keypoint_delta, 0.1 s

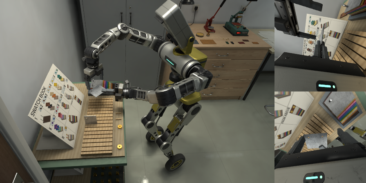R -224 734 924, 0 100 0, 52 0 85, 110. L -167 763 880, -100 0 8, 0 100 2, 2. Base. Camera 915, 3 65 76, 100 -5 0

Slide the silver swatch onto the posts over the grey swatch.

R508512473486500511515500490 L499500502501496501501505502 B500500500
